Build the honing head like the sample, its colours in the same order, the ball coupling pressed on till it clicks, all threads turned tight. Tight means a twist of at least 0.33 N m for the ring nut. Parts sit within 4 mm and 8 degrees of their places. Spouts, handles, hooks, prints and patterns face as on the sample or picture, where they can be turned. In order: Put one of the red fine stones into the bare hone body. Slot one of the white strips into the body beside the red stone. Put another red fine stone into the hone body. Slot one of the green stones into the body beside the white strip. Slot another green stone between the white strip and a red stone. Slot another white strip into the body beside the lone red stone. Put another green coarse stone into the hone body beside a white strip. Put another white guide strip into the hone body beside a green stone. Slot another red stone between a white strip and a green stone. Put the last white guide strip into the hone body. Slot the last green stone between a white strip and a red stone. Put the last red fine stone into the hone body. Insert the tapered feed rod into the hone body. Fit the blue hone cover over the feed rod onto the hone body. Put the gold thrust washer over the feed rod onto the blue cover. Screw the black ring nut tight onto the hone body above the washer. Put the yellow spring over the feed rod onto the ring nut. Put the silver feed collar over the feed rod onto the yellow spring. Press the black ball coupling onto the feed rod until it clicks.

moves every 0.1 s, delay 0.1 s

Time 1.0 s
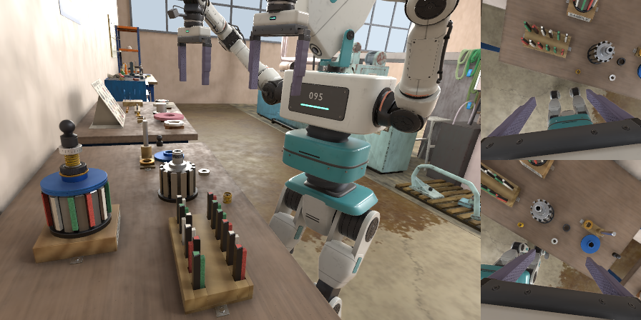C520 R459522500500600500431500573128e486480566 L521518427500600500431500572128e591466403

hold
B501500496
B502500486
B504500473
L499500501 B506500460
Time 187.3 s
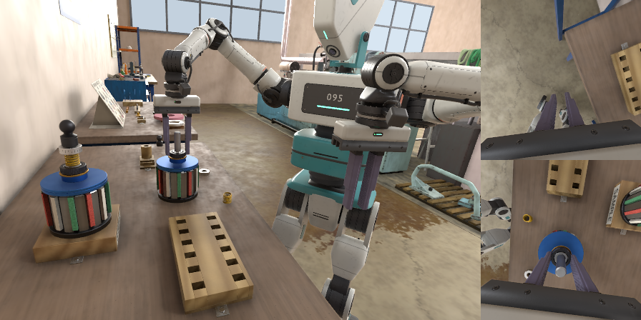C520 R455572453500600500405500468048e474480522 L564570379500600500400500491022e639508383

R500503500500517500500
R500503500500515500500
R500503500501511500500
hold
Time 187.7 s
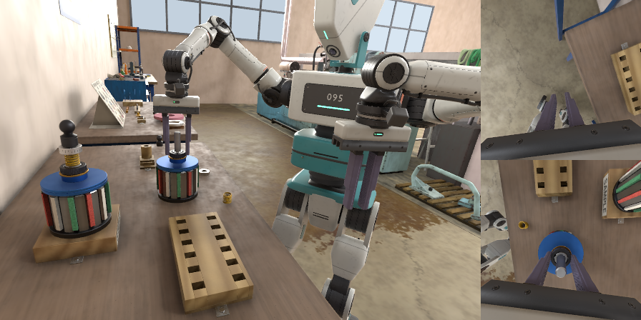C520 R455572453500600499401500486048e475478521 L565570379500600500400500491022e639508383

R499503501500504500500
hold
hold
R500502500e498502501
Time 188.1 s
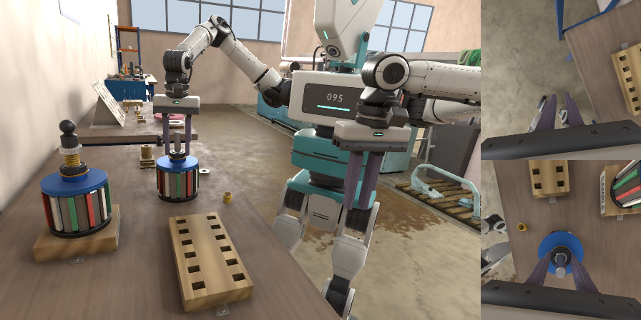C520 R455572453500600500401500489048e475478520 L565570379500600500400500491022e639508383

R500500500500503500514
hold
hold
hold
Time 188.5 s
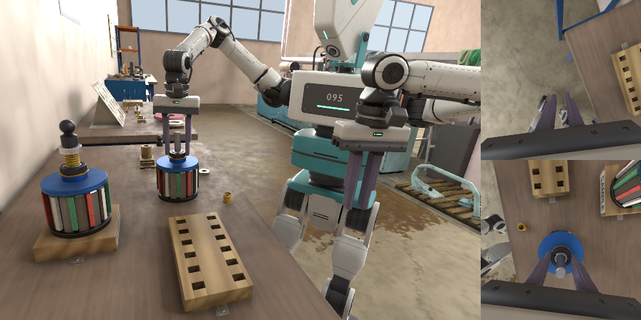C520 R455572453500600500401500490048e475479521 L564570379500600500400500491022e639508383

hold
hold
R500498499
R500493500
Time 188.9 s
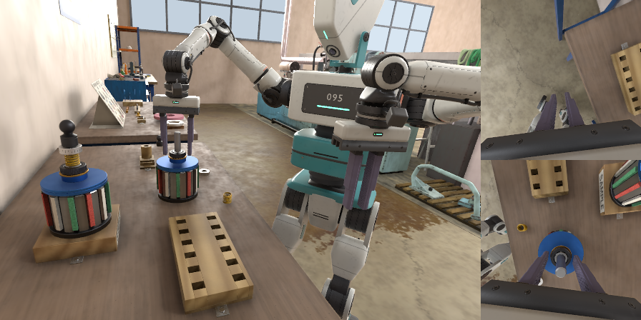C520 R455572453500600500400500492062e475478521 L564570379500600500400500491022e639508383

R500485500
R501472500
R502461500500499500500
R503455499500498500500
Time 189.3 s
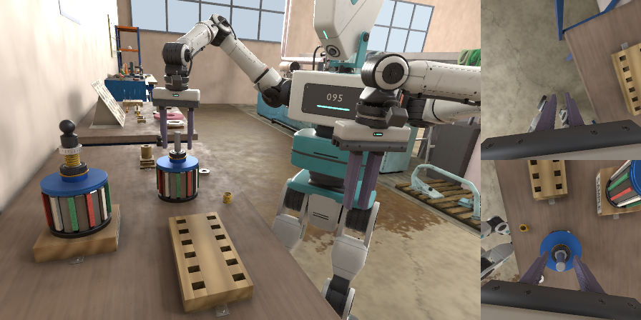C520 R455565453500600500400500492062e477476522 L564570379500600500400500491022e639508383

R506454499501497499500e505495504
R510458498501494499500e501500504
R513467497500491500493e503497502
R518484496500488500500e504496500
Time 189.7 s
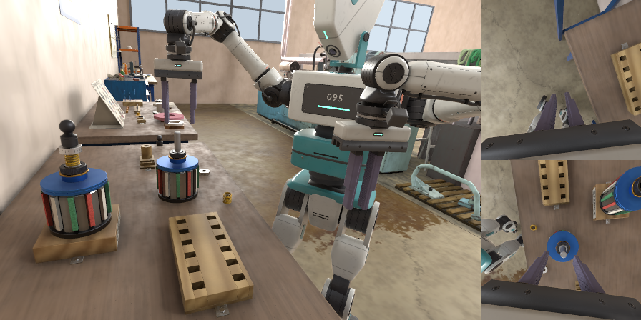C520 R458544452500600500401500484062e480473524 L564570379500600500400500491022e639508383

R524502495500485500500e502498499
R529523494501482500500e498503497
R533537492500479500500e494506494
R537546492500476499500e487513491
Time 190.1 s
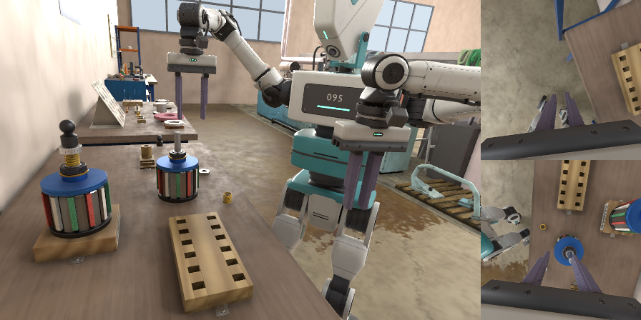C520 R468545450499600500407500464055e480473524 L564570379500600500400500491022e639508383

R539549492500475500500e485516486
R538550492500475500500e489514480
R536550492499477499500e488518476
R530549493499481499500e489519475
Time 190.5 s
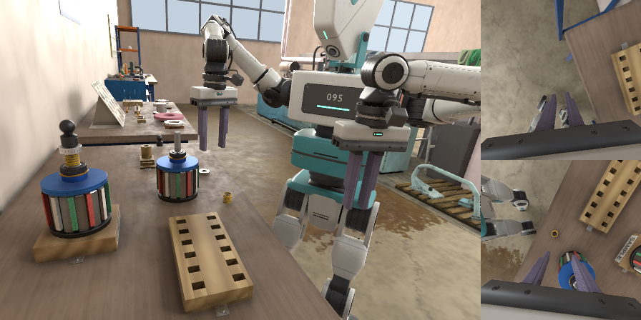C520 R484567446499600501426500432055e475478517 L564570379500600500400500491022e639508383

R521547495499486499500e489521477
R513540497499492499500e489522482
R506531499500496499500e492517487
R503520499e496510492
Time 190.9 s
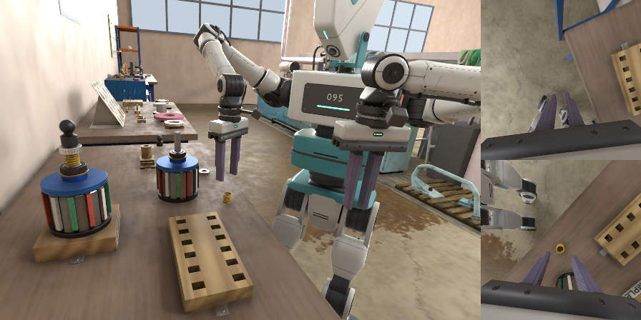C520 R495587443500600500443500418055e470487506 L564570379500600500400500491022e639508383

R501511499
R500504500
hold
hold
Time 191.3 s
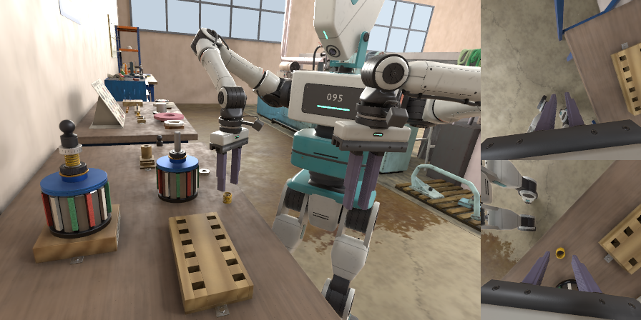C520 R495593443500600500444501417055e469490504 L564570379500600500400500491022e639508383

R500500500
R500501500
R500507500
R500514500
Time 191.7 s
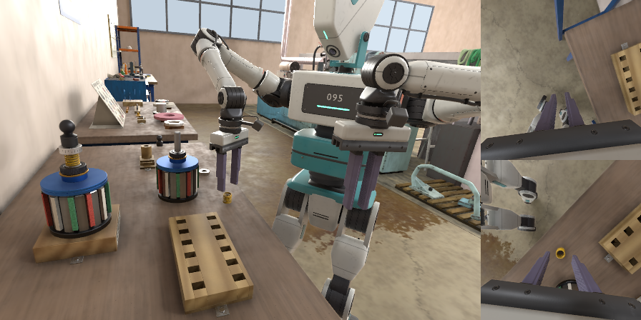C520 R495593443500600500444500417055e469490504 L564570379500600500400500491022e639508383

R500521500
R500525501500500500467
R500518501
R500508500
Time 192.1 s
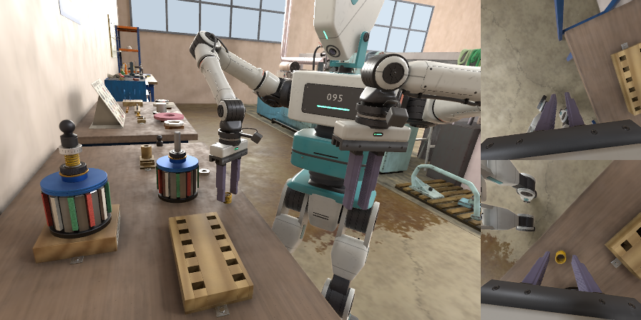C520 R495603444500600501444501417055e469493500 L564570379500600500400500491022e639508383

R500502500
hold
hold
hold
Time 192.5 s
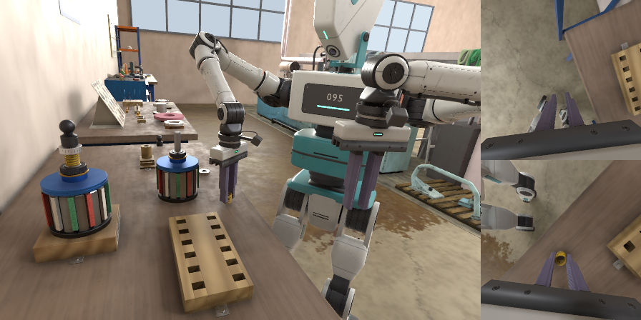C520 R495604443500600500444500417027e469493499 L564570379500600500400500491022e639508383

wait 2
R500496500
R500491500
R500482500
R500474500e500492513
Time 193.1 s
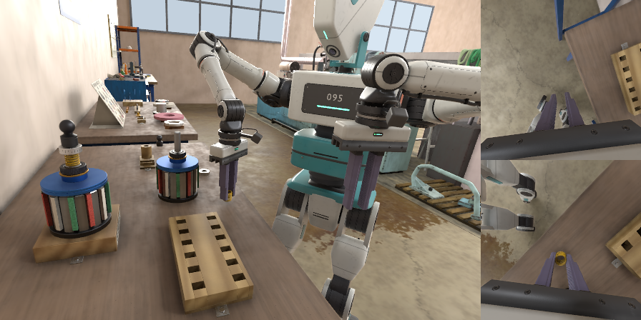C520 R495601444500600500444500417026e469493500 L564570379500600500400500491022e639508383

R499466500e501490517
R497460500e502488519
R495456501e503487519
R493455502e503488519
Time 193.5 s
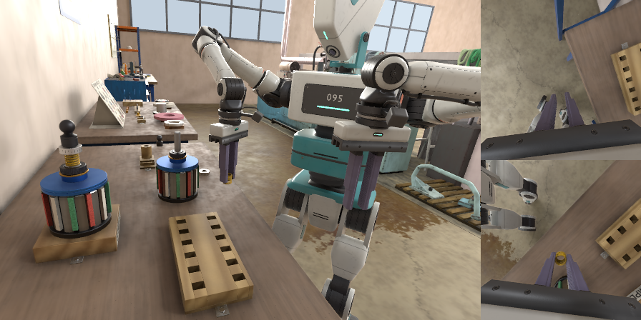C520 R494585444500600500444500417026e470488507 L564570379500600500400500491022e639508383

R489455502e503490519
R485456503e503492519
R479460504e501496518
R473465506500500501500e499499517
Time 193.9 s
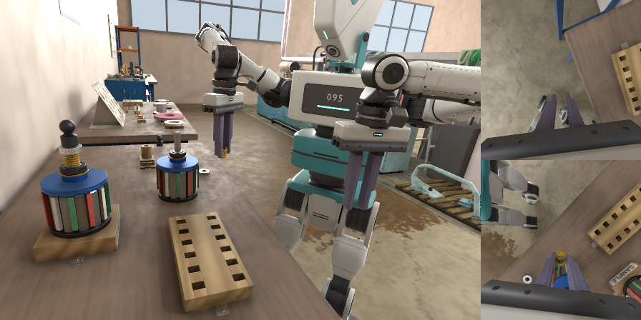C520 R489565445500600500444500417026e471484516 L564570379500600500400500491022e639508383

R466473507e498502516
R462480508e497505514
R459484508e496507511
R457485509
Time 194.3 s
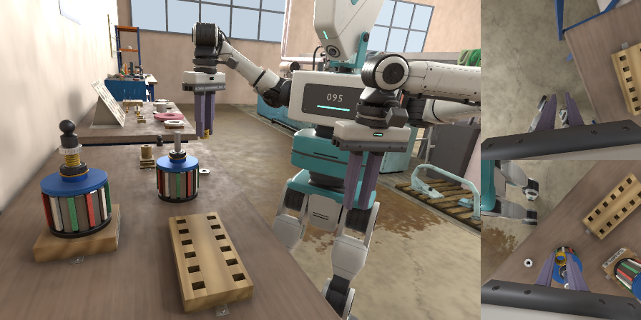C520 R474554449500600500444500417026e470485523 L564570379500600500400500491022e639508383

R462488508
R469491506
R477496505
R484500504
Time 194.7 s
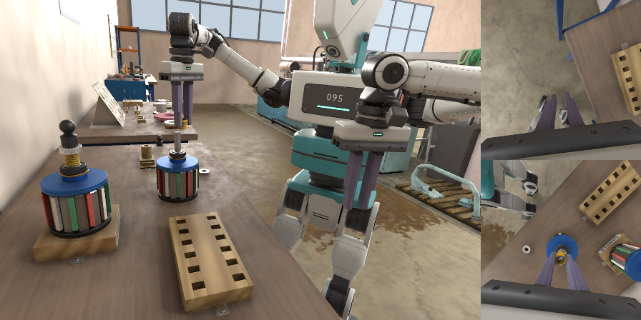C520 R458549452500600500444500417026e469487526 L564570379500600500400500491022e639508383

R492503501
R497504500
hold
hold
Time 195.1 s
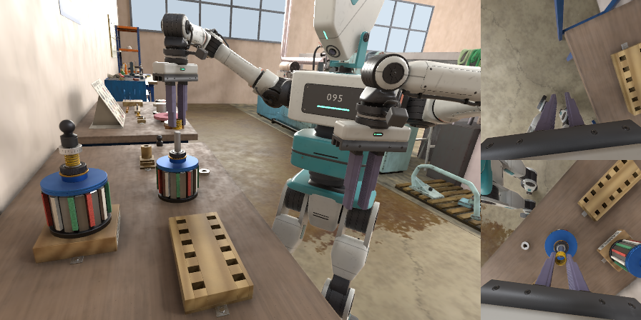C520 R455550453500600500444500417026e468488527 L564570379500600500400500491022e639508383

hold
R501504499
R501508499
R500510500
R500512500
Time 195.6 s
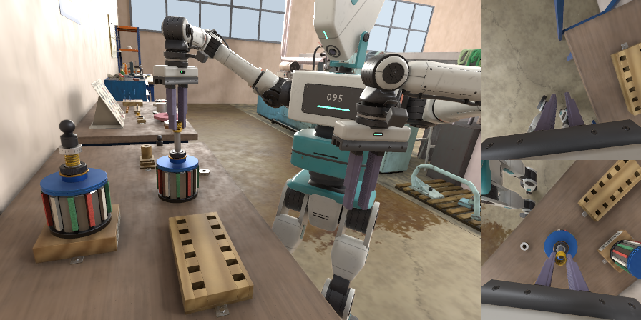C520 R455552453500600500444500417026e468488527 L564570379500600500400500491022e639508383

R500519500e495509501
R499525500e494511501
R500526500e495510500
R500521500
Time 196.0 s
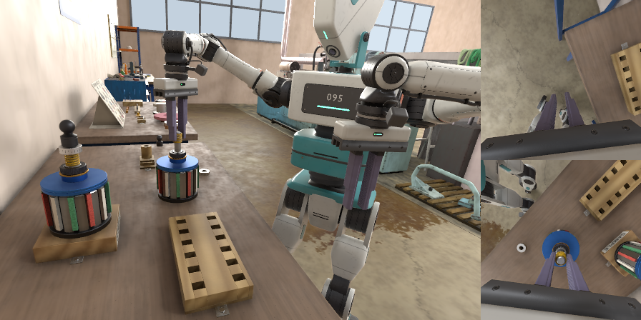C520 R455561453500600500444500417026e466492527 L564570379500600500400500491022e639508383

R500514500
R500508500
hold
R500501500
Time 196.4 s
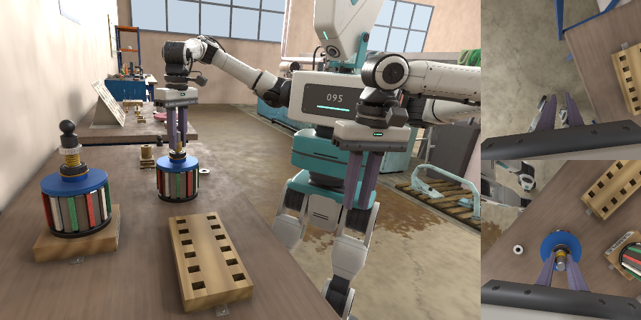C520 R455567453500600500444500417026e465494527 L564570379500600500400500491022e639508383

hold
hold
R500500500500500500515
hold
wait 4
